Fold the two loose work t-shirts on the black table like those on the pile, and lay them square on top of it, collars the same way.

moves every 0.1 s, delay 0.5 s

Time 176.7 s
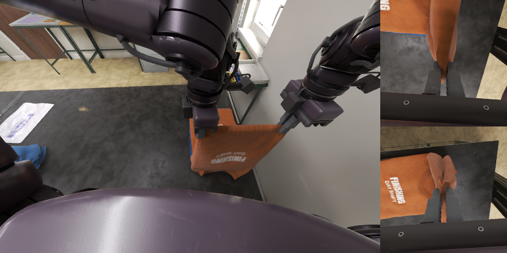C556 R566581301500600492507492401007e610501246 L506581298500600492507492401007e431495291 E506556

R497515518 L497515517
R498515518 L497516517501501499500
R498515518501501500500 L498516518
R498515518 L498515518501500500500
R498515517501500500500e496512521 L498515517
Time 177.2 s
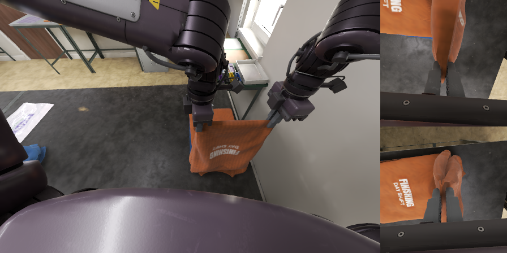C556 R565590312500600494507494400007e608503257 L506590308500600494507494400007e434498295 E506556

R498515517e496513521 L498515517
R498515518 L498516518
R498515518e492512520 L498515518
R498515517e494516519 L497515518
R498515517e492513518 L497515517
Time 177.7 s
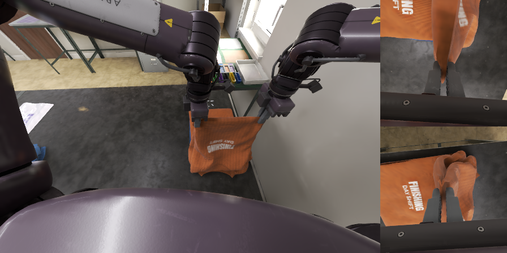C556 R564599322500600494506494400007e604506266 L505599318500600494506494400007e437502299 E506556

R498513516e490510517 L498514516
R498511514 L498512514
R498510512e493511513 L498510511
R499508509e495512512 L499507509
R499505506e497511509 L499505507
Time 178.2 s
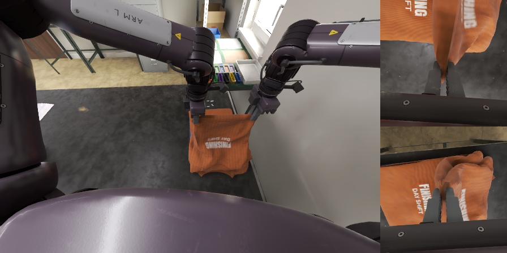C556 R564608333500600494507494400007e602513276 L504608329500600495507495400007e440507303 E506556

R499502503 L499503503
hold
hold
hold
hold
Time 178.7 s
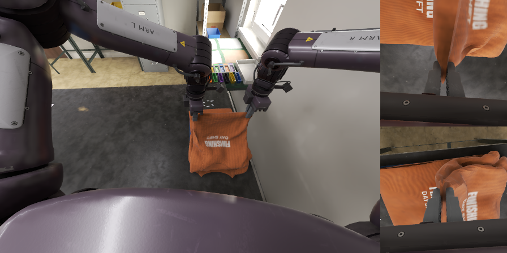C556 R564615340500600494507494400007e598518283 L504615336500600495506495400007e443511306 E506556

hold
hold
hold
hold
hold
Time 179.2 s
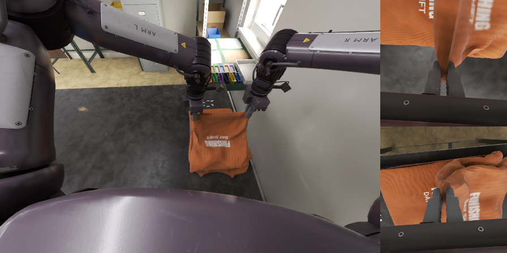C556 R563615342500600495507495400007e598519284 L504615338500600495506495400007e444512306 E506556

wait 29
R499501502 L498501502
R499503506 L497503506
R499506510 L497505510
R499508513 L498507513
R499509515 L498509515
R499510516 L498510517
R499510517 L498511517e508517508
R498511517e487517515 L498512516e507518509
R498511516e487519515 L498512516e508519508
